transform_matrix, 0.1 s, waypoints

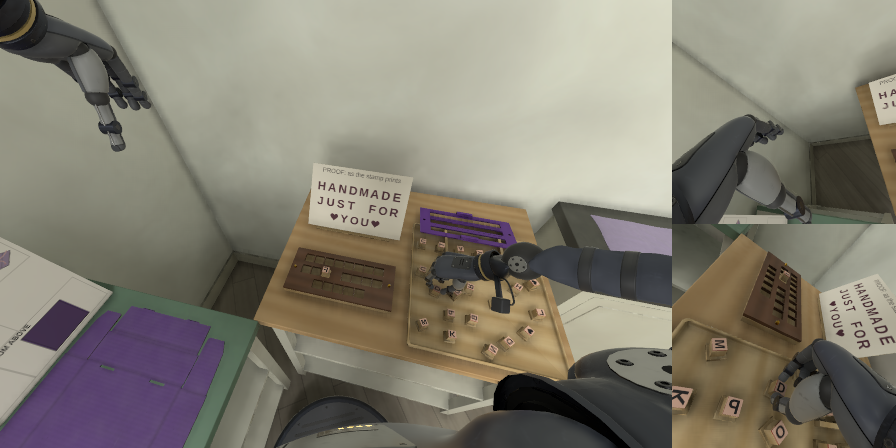R 367 -342 38, 0 0 -100, 66 75 0, 6, tips 15 33 124, 16 64 125, 6 44 73, -10 40 65, -21 39 59. L 537 202 474, 0 0 -100, -100 0 0, 96, tips 15 12 123, 21 -106 124, 4 -106 125, -13 -107 122, -28 -104 102. Base. Camera 126 -16 665, 63 -13 -77, -21 -98 0
right matrix: -0.753 0.658 -0.002 0.367 0.658 0.753 0.001 -0.342 0.002 -0.001 -1.000 0.038; gripper: 0.006; thumb: 0.015 0.033 0.124; index: 0.016 0.064 0.125; middle: 0.006 0.044 0.073; ring: -0.010 0.040 0.065; little: -0.021 0.039 0.059
left matrix: 0.001 -1.000 -0.001 0.537 -1.000 -0.001 0.000 0.202 0.000 0.001 -1.000 0.474; gripper: 0.096; thumb: 0.015 0.012 0.123; index: 0.021 -0.106 0.124; middle: 0.004 -0.106 0.125; ring: -0.013 -0.107 0.122; little: -0.028 -0.104 0.102
base: 0.000 0.000 0.000

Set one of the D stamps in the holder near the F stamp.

right matrix: -0.755 0.655 0.001 0.367 0.655 0.755 -0.002 -0.342 -0.003 -0.001 -1.000 0.031; gripper: 0.009; thumb: 0.014 0.030 0.125; index: 0.015 0.066 0.126; middle: 0.006 0.044 0.075; ring: -0.009 0.040 0.066; little: -0.021 0.039 0.060
left matrix: 0.001 -1.000 0.000 0.537 -1.000 -0.001 0.000 0.203 0.000 0.000 -1.000 0.474
base: 0.000 0.000 0.001
